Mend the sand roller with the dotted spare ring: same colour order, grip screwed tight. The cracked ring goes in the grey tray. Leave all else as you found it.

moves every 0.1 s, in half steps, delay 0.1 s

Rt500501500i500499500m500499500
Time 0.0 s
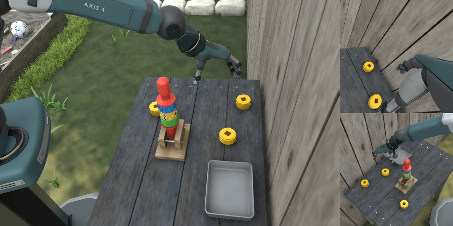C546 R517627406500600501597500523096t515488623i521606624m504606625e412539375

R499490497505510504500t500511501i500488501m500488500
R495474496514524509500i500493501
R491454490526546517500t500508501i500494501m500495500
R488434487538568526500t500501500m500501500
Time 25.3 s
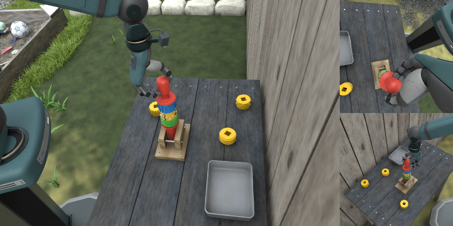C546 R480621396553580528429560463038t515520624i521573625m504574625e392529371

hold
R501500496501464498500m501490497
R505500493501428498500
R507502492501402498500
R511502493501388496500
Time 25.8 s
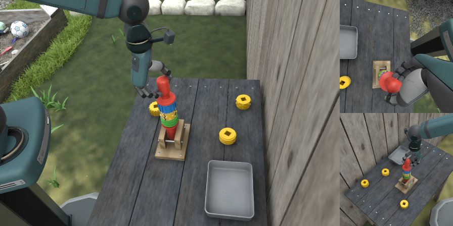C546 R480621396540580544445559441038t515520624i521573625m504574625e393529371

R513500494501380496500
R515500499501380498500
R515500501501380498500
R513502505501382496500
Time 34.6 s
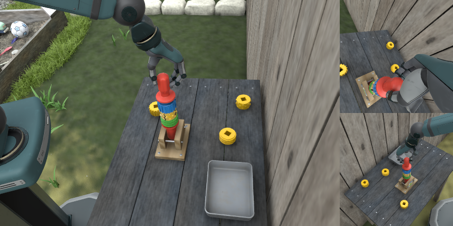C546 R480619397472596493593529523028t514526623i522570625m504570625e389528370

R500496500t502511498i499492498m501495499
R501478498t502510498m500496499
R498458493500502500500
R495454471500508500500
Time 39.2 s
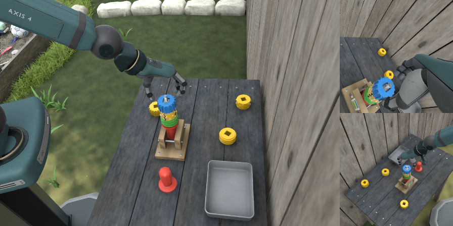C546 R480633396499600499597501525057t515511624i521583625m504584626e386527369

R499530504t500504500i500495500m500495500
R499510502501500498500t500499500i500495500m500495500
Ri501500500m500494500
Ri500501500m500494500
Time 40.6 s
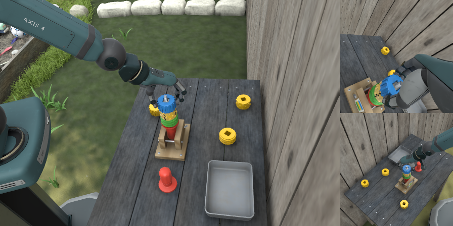C546 R480637397500600500597500525047t515514624i521576625m503577625e388528369

R499420502
R504406508500498500500
R515428531500494500500
R524464557500490500500
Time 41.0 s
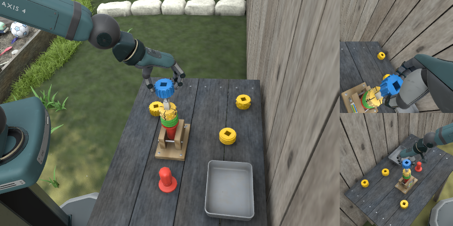C546 R481621398501600500597499526047t515514624i521576625m503577625e380526367

R539506583499484502500
R547534603500482500500
R547558609500482500500
R543572606501484498500
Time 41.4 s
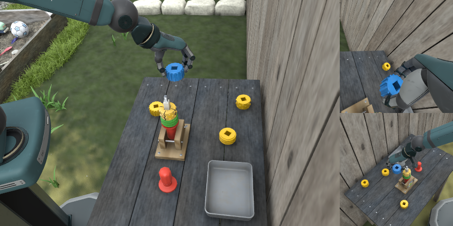C546 R490625419499600499592501538047t515514624i521576625m503577625e394530375

R537588594503488499500
R529606574503490499500
R519620549
R509628529501496498500t500517498m501494499
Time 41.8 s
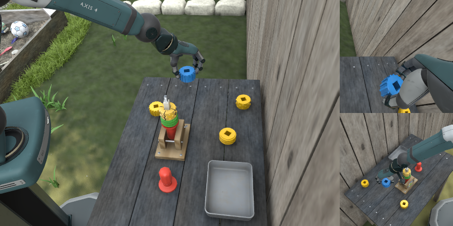C546 R497643434500600500589501545047t515514624i521576625m503577625e407538384

R504632514
R501630504
R498610499
R498584499
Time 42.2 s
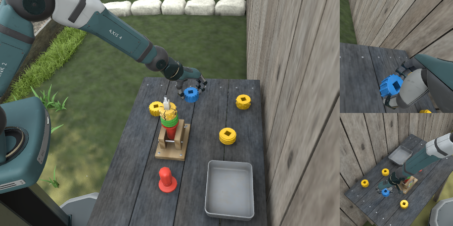C546 R498673436500600500589500546047t514514624i521576625m504577626e423554393

R498556499
R498534499t500513499i500492499m500495499
R500516500t500504500i500497500m500498500
Rt500499500i500501500m500501500
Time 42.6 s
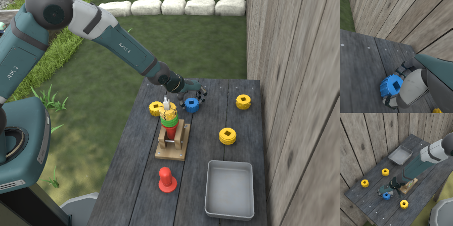C546 R498681436500600500589500546048t514514624i521576625m504577626e427558395

Rt500497500i500504500m500504500
Rt500495500i500505500m500506500
Rt501495500i500508500m500507500
Rt501498500i500505500m500504500
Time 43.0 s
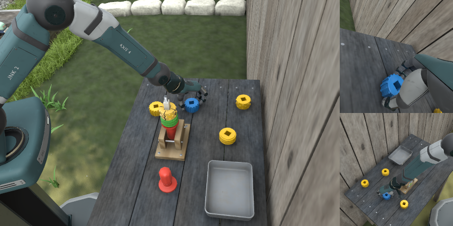C546 R498682436500600500589500546056t514510624i521580625m504582626e427559395

hold
Rt500501500
hold
Rt500501500
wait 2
R500474500
R499444497
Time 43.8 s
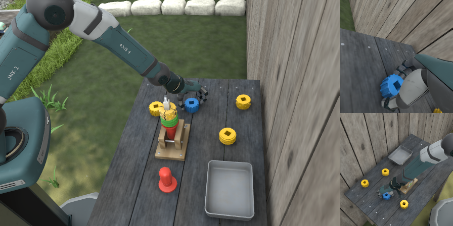C546 R498681436500600500589500546060t515509624i521584625m504584626e427559395

R496406492
R493380485500502500500t500499500i500501500m500502500
R485372465500506500500
R476378443499508502500
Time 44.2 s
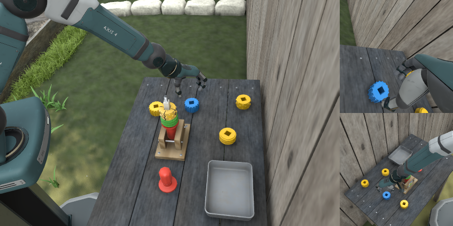C546 R497660434501600500589499545061t515509624i521585625m504585626e418548390

R466390420499512502500i500501500
R461404406499514502500
R455412398499516502500
R456420396499518502500
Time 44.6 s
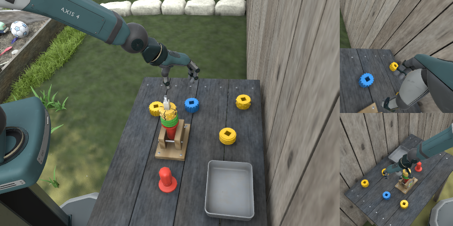C546 R488635414500600501594500535062t515508624i521586625m504586626e395531375

R461448404499516502500
R469484419497514501500
R481538447497510501500t500505500i500497500m500498500
R492580470t500502500m500497500
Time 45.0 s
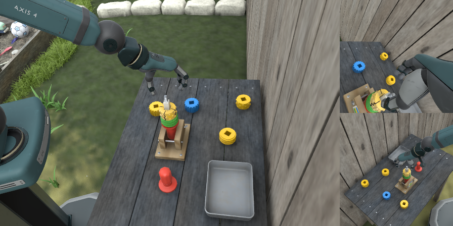C546 R481629399500600500596499526062t515508624i521586625m504586626e384527369

R498584487t500506500i500496500
R500566494500502500500i500496500m500495500
R499534497t500504500i500495500m500495500
R501512498t500504500i500495500m500495500
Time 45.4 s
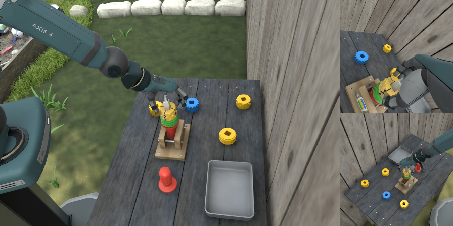C546 R480645397500600500597500524052t515513625i521580625m504581626e394530371

Rt500499500i500495500m500494500
Ri499500500m500494500
Rt500504500i500498500m500499500
R500500500t501512499i500495499m500499499
Rt501518498i500490499m500497499
Rm501495498
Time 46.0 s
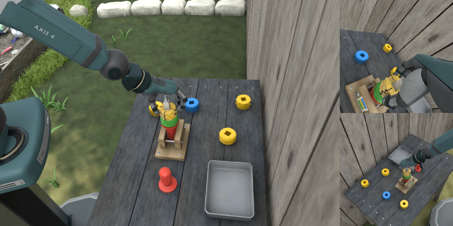C546 R480646397500600500597500524049t515514625i521578625m504578626e394530371

Rt501517497i499489498m501493498
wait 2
R500474500m500494499
R500442500
R500404500
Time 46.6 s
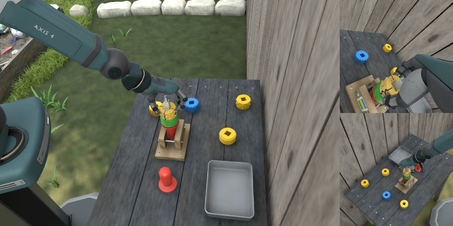C546 R480644397500600500597500524048t515515624i521577625m504578625e392529370

R503384499
R508398488500502500500
R517432474500506500500
R538490452500512500500
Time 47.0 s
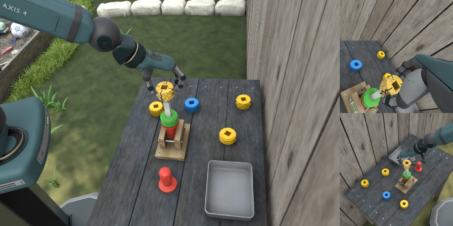C546 R481623396500600500597500524047t515515624i521577625m504578625e380526367

R553540432499518502500
R565570417500522500500
R568582407500522500500
R570586404500522500500
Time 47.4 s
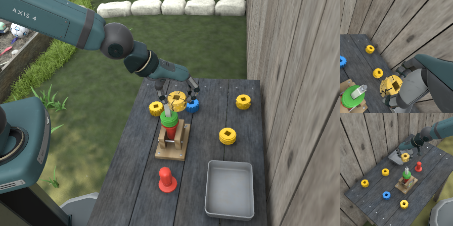C546 R493629381500600500600500510047t515515624i521577625m504578625e394529366

R570588402499520497500
R570588402499518497500
R568586403499518497500
R567586405501518498500
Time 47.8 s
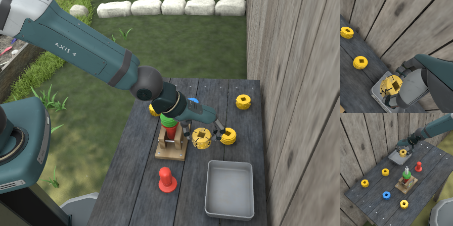C546 R507648361499600500600501495047t515515624i521577625m504578625e414539361

R563582412500516500500
R543570437498510499500
R523554466499504497500
R507530486499502497500
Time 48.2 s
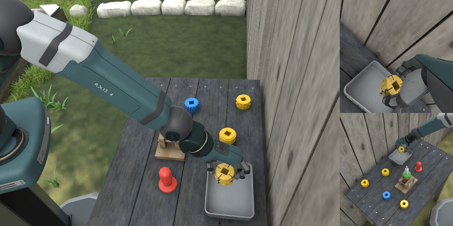C546 R518663346499600500599501486047t515515624i521577625m504578625e427551355

hold
hold
hold
R497520503
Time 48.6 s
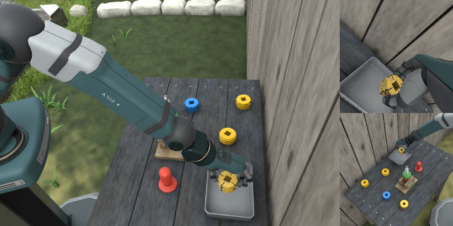C546 R519666345500600500599500485047t515515624i521577625m504578625e428551355

R495540509
R495552507500498500500
R499552504
R500544500
